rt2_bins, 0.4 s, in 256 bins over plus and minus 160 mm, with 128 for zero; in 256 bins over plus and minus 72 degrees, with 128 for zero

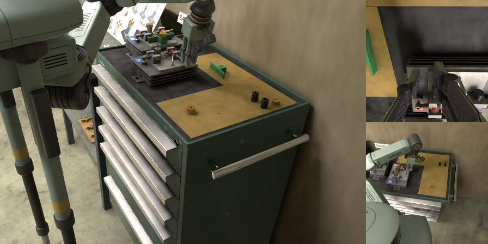R 637 -56 76, 5 27 -96, -98 18 0, 22. Base. Camera -111 -817 545, 57 60 -56, 74 -67 5

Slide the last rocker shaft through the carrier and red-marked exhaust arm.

0 130 139 128 128 128 128 208 128 128 128
